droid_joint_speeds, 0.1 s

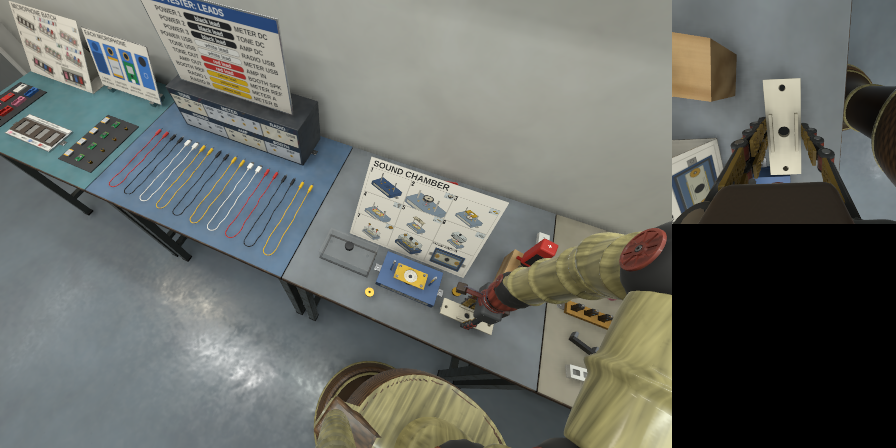R joints -4 11 52 105 -1 11 82, 422 28 53, 0 0 -100, -97 -22 0, 51. Torso joints 314. Base. Camera 30 232 987, 38 29 -88, 61 -79 0

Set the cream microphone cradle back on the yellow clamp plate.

[-0.07, -0.23, -0.13, 0.14, 0.01, 0.22, 0.06, 0.69, 0.000, 0.000, 0.000, 0.00]
